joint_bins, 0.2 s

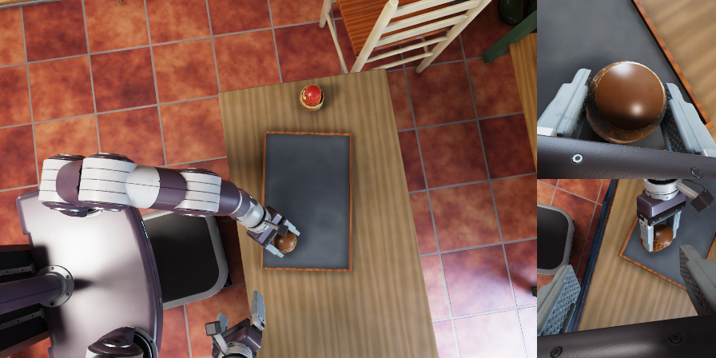R joints 23 4 20 134 58 42 -8, 318 -160 300, 17 55 -82, 88 29 38, 94. L joints -20 46 56 71 143 38 6, 467 -48 52, 43 -55 -72, -79 -61 0, 64. Torso joints 870. Base. Camera 414 -14 1416, 4 11 -99, 97 -26 1

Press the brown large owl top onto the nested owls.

128 128 128 128 128 128 128 255 129 126 128 130 127 128 129 148 128 128 128 128
